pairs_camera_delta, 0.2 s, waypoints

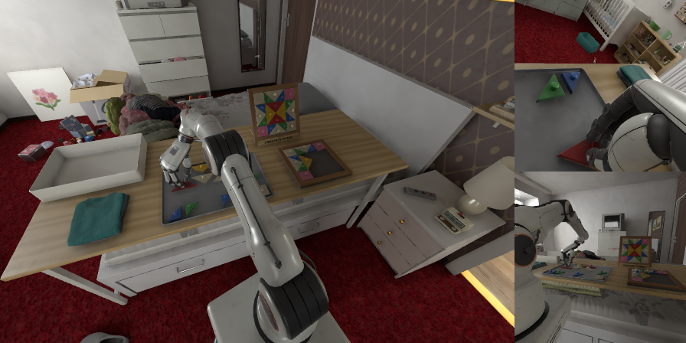R -345 46 913, -3 72 69, -61 53 -58, 7, tips 22 51 177, 34 79 179, 9 80 179, -14 57 94, -30 55 84. Base. Camera 728, 0 -69 -72

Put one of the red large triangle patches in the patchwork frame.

position x=+0 y=-1 z=+0 rotation rx=+0.1 ry=+0.2 rz=+0.2 grip=-7 thumb thumb_x=+0 thumb_y=+1 thumb_z=+0 index index_x=+0 index_y=-5 index_z=+0 middle middle_x=+0 middle_y=-2 middle_z=-1 ring ring_x=+0 ring_y=+0 ring_z=+0 little little_x=+0 little_y=+0 little_z=+0 | base forward=+0 left=+0 turn_left=+0.0
